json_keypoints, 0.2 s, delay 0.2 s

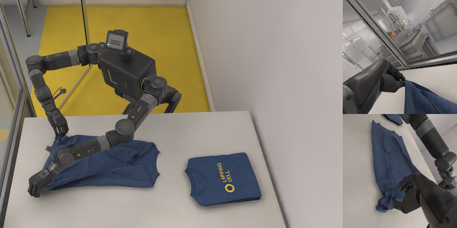R 511 -76 898, 6 -6 -100, 18 98 -5, 34, tips 15 22 125, 21 72 125, 4 71 125, -13 72 122, -28 73 109. L 843 73 888, 46 -10 -88, -86 19 -47, 0, tips 13 -39 125, 22 -51 126, 4 -51 126, -13 -47 122, -28 -49 109. Base. Camera 1249 968 2465, -57 -31 -76, -55 83 8
{"right": {"points": [503.9, -69.0, 1017.1, 506.2, -103.1, 898.9, 515.8, -49.9, 896.1], "thumb": [15.3, 22.2, 124.6], "index": [20.7, 71.5, 125.3], "middle": [4.1, 71.1, 125.2], "ring": [-12.7, 71.7, 122.0], "little": [-27.7, 73.3, 109.5]}, "left": {"points": [787.5, 85.8, 993.8, 834.2, 75.2, 883.3, 851.4, 71.5, 892.7], "thumb": [13.4, -39.3, 125.0], "index": [22.1, -51.0, 125.9], "middle": [3.9, -50.6, 126.1], "ring": [-12.7, -47.3, 121.8], "little": [-27.6, -49.1, 109.1]}, "base": [0.0, 0.0, 0.000]}

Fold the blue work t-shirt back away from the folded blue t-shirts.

{"right": {"points": [500.1, -75.0, 1016.6, 502.6, -105.2, 898.3, 512.7, -60.9, 895.9], "thumb": [15.3, 30.5, 123.1], "index": [20.7, 69.0, 125.3], "middle": [4.1, 69.7, 125.2], "ring": [-12.7, 68.7, 122.0], "little": [-27.7, 71.3, 109.5]}, "left": {"points": [787.6, 85.7, 993.8, 834.2, 75.1, 883.3, 851.5, 71.4, 892.7], "thumb": [16.8, -58.7, 117.9], "index": [20.2, -40.1, 121.9], "middle": [4.2, -44.8, 123.1], "ring": [-12.6, -48.1, 121.8], "little": [-27.7, -49.8, 109.1]}}
